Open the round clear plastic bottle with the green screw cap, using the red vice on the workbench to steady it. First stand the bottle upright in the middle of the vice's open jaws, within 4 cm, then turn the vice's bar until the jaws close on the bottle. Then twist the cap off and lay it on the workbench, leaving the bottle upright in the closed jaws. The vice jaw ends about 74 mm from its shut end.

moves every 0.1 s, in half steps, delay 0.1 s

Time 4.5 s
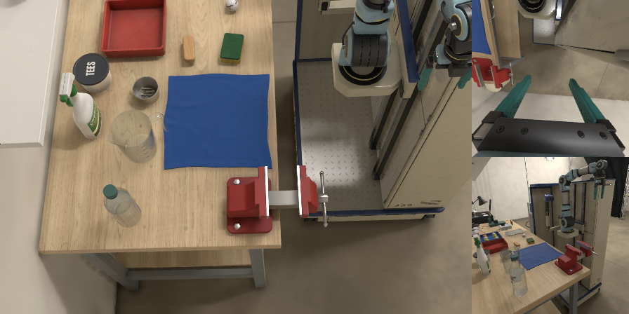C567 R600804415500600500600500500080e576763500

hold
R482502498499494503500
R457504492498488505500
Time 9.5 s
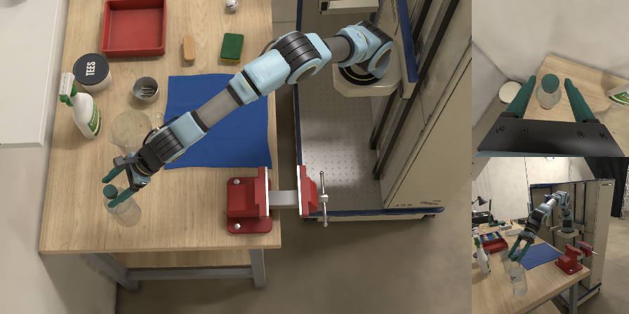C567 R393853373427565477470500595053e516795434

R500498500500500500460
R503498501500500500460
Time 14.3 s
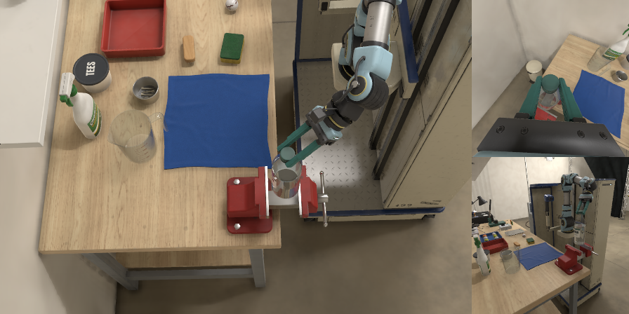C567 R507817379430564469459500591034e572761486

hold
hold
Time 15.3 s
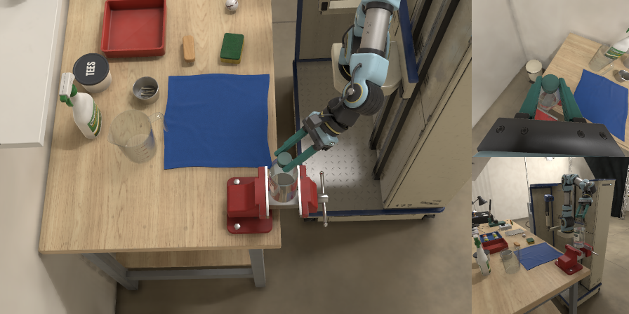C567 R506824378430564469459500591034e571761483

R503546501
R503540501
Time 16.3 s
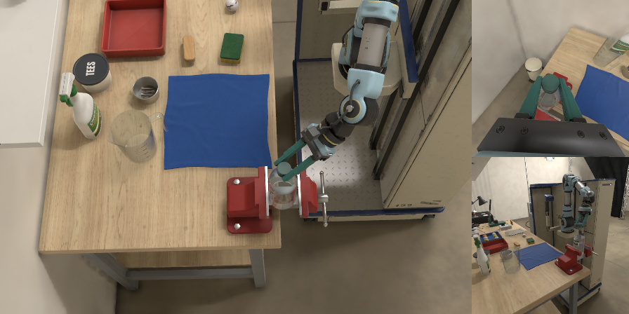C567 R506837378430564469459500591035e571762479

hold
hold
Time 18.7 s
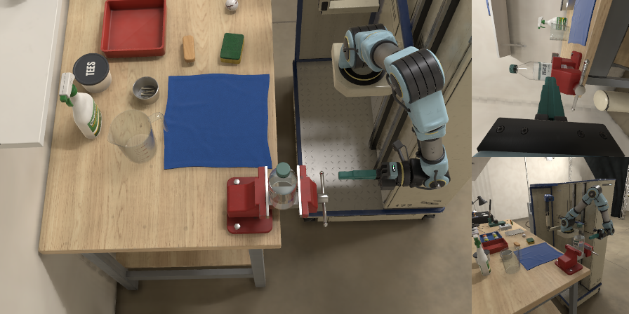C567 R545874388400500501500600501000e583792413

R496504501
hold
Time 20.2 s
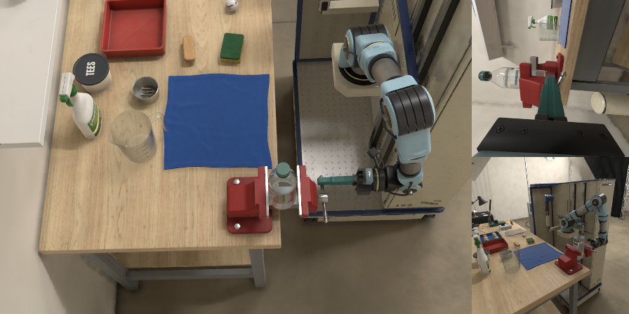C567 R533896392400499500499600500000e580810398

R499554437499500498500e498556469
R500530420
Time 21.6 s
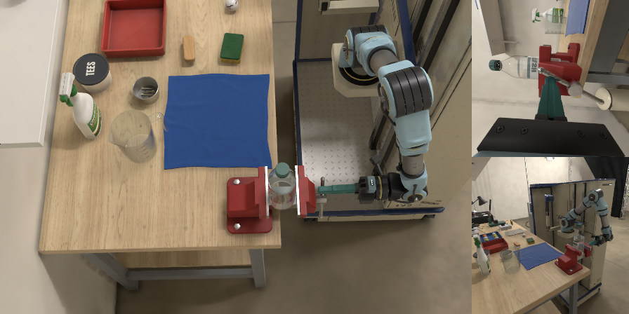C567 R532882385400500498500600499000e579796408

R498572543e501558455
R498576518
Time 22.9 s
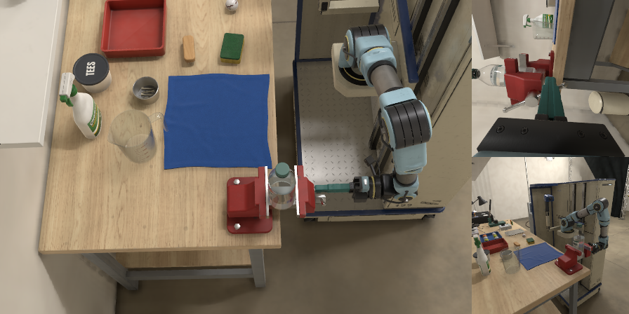C567 R532901390400500500500600499000e581812397

R559460499463502479500
R544444491448506472500e489408567
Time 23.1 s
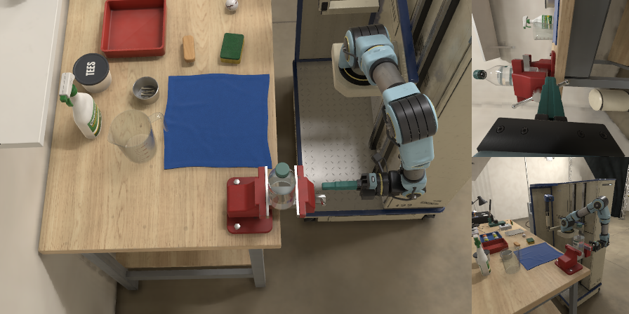C567 R538898391400503500503600494000e584808400

R521432486438510467540e470394584
R501428485433514464540e463392600
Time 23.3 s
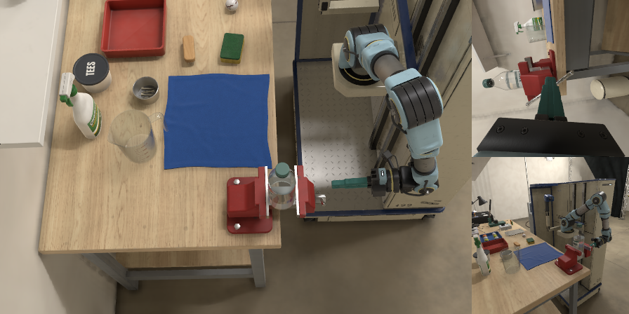C567 R544891389401516500515594469000e581792412

R494426483432518462540e462402611
R490426484434524463540
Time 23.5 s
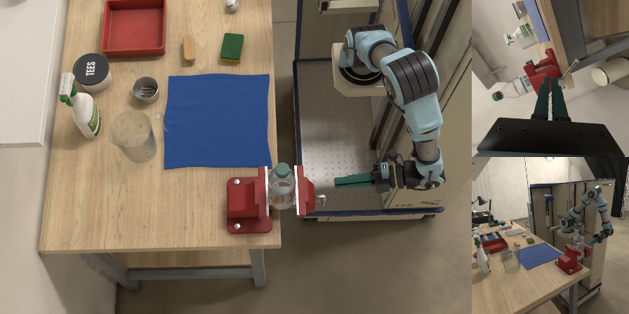C567 R544883387404530500525580446014e577782424

R488424483437528465538
R488426483439532464500
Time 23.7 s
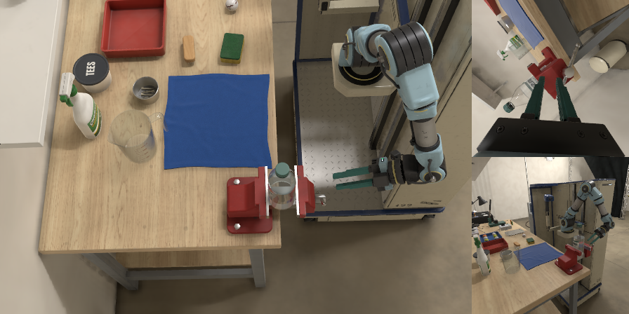C567 R543875385409542500528561426032e574774436

R488426483443534463500
R490426482445538462500
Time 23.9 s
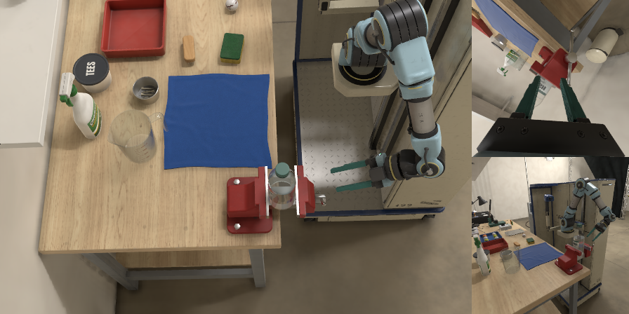C567 R542867383416554500525538411050e572768447

R490424484447544463500
R490424484450548465500
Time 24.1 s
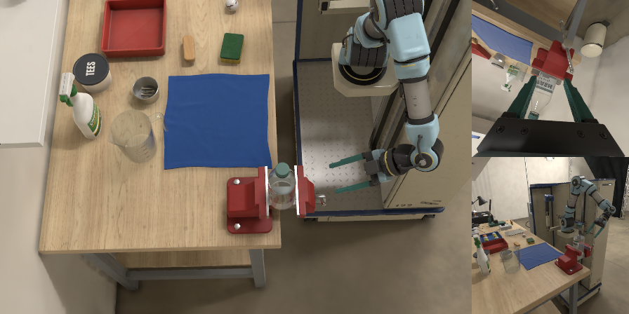C567 R541859381424565500514516402057e571765456

R490424482453550463500
R486426484458552464500
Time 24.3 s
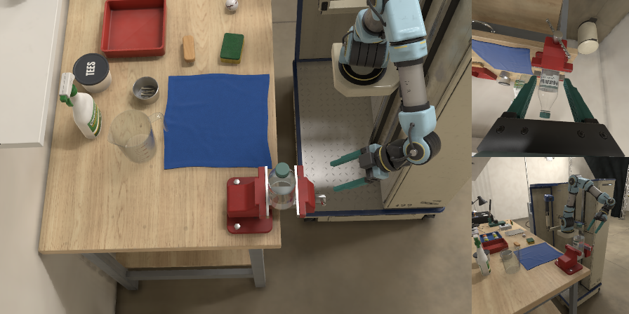C567 R540851380434575500497497400057e571764462

R480428486460556465500
R473430488464558464500
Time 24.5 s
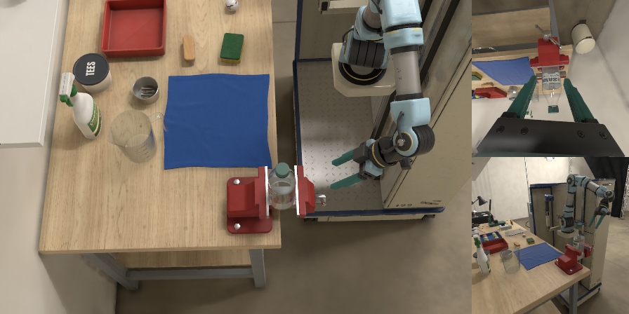C567 R538843378444583500475484404057e570763465

R463434492468560462500
R452442496473562465500
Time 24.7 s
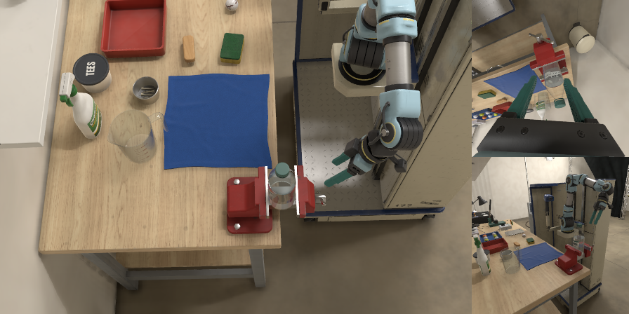C567 R535835376456590500452477415057e569763465

R444450498479564465500
R437464501483566464500
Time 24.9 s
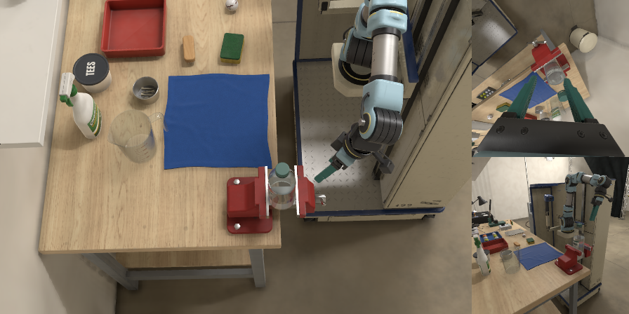C567 R529829376468595500431477432057e566764464

R430476505486566465500
R429486510491564467500
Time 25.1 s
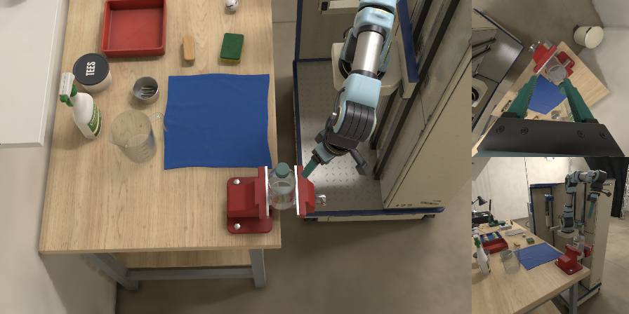C567 R522826376482598500413484453057e562765461

R434494512496558470500
R443502511497536480500
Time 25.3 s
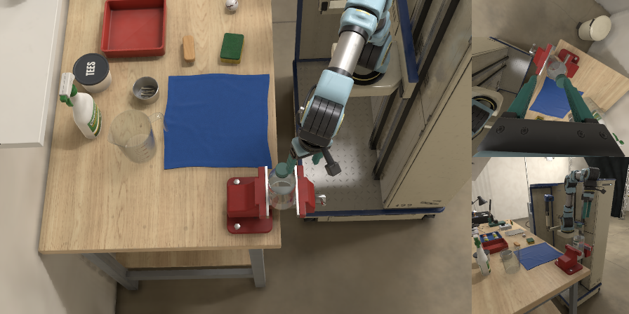C567 R514825377494600500403494475057e557766457

R453504510499514492500
R474502505
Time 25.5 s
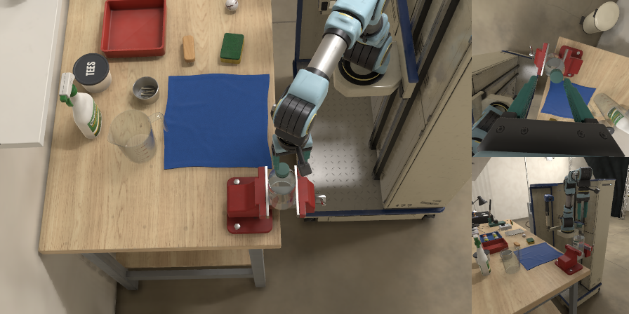C567 R509825378500600499401500485057e555767456

R492500501
hold
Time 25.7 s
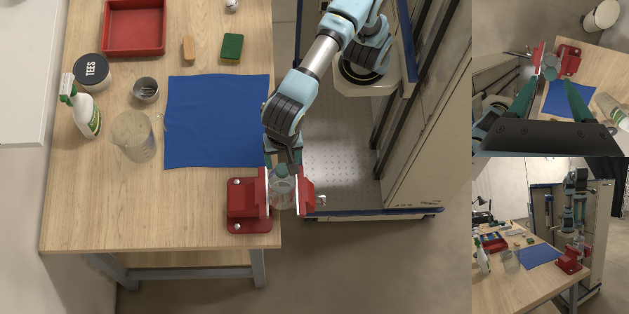C567 R506825378501600500401501486057e554767455

R501498502
hold
hold
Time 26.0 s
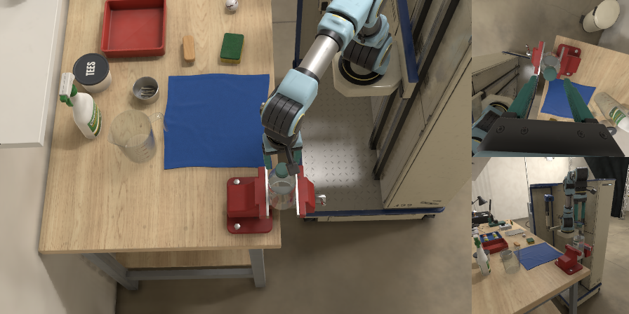C567 R506825379500600500401500486057e554767455

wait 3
R503524501
R503548503500502500500
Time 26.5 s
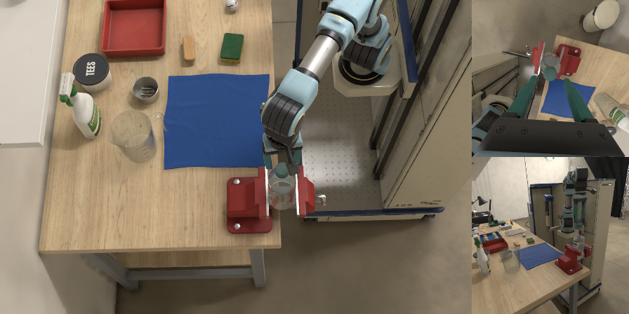C567 R506826379500600500401500485057e554767455

R501552502
R499540503
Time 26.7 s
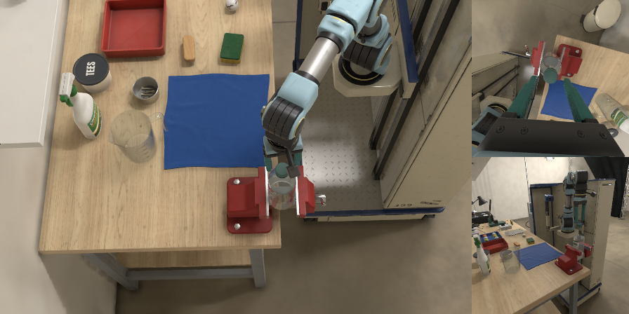C567 R507832379500600500401500486057e554767455

R500524500
hold
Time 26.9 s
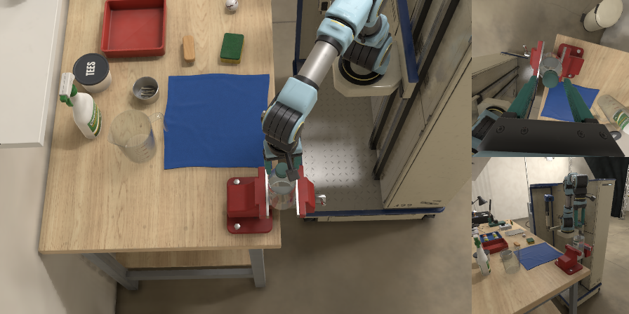C567 R507836379500600500401500486057e554767455

hold
R501498502498500501460
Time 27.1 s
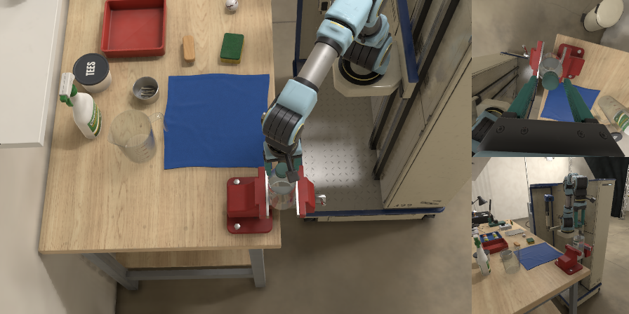C567 R507837379500600500401500486057e554767455

R501498502500500500460
R501498502500500500460
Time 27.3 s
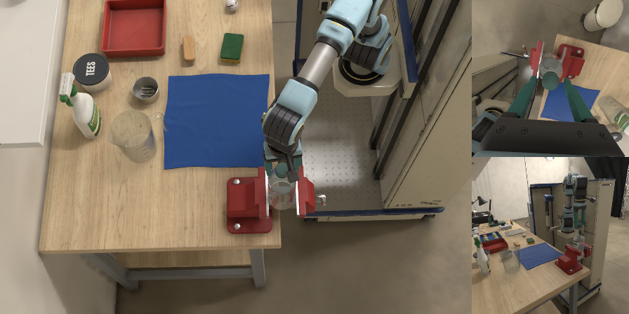C567 R507836379500600499401500486048e555767456

R500498500500500500460
R501498502500500500465
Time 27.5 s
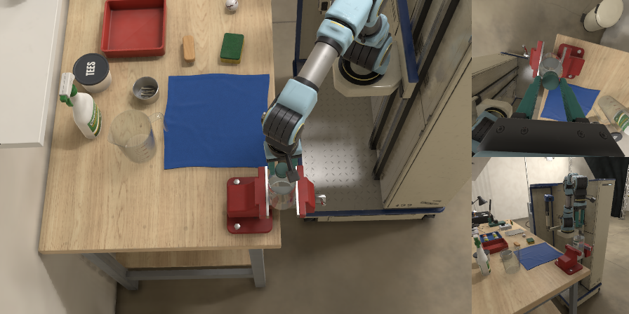C567 R507836379500600500401500486034e554767456

hold
hold
hold
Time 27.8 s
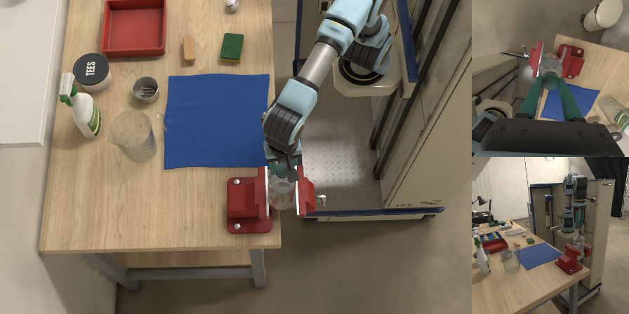C567 R507836379500600500401500486034e554767456

R501498502500482500500
R501498502500458500500
